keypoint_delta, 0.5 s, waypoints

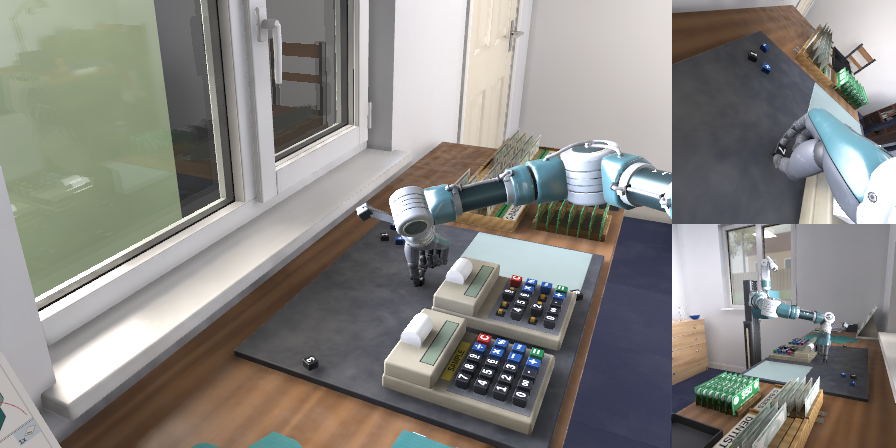R 165 631 1106, 0 100 1, 45 -1 89, 5, tips 15 34 124, 16 64 125, 7 43 71, -10 40 63, -21 40 57. Base. Camera 1413, -1 42 91, 100 1 0

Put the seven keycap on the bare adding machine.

R511450490503500503493500497t501512496i502487496m500500494r500501494l500501496 B500499500
